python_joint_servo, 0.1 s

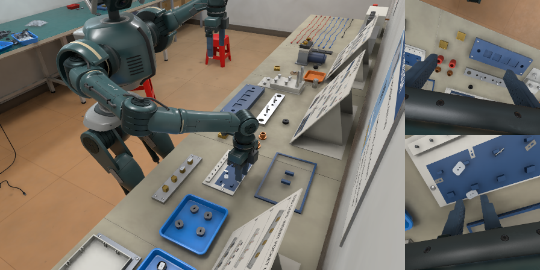R joints 86 26 -102 67 -88 76 -126, 567 -176 41, -1 -1 -100, 23 97 -1, 27. L joints 118 48 -86 118 119 -103 74, 344 172 322, 0 0 -100, 0 100 0, 110. Torso joints 374. Base. Camera 740 -846 725, -33 73 -60, 92 40 -3
right.servo_j([1.496, 0.460, -1.787, 1.170, -1.538, 1.326, -2.198])
right.gripper.move(0.027)
left.servo_j([2.056, 0.838, -1.496, 2.055, 2.071, -1.791, 1.287])
left.gripper.move(0.110)
torso.move(0.374)
base.move(0.000, 0.000, 0.000)

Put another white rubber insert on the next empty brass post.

right.servo_j([1.491, 0.453, -1.781, 1.161, -1.544, 1.328, -2.470])
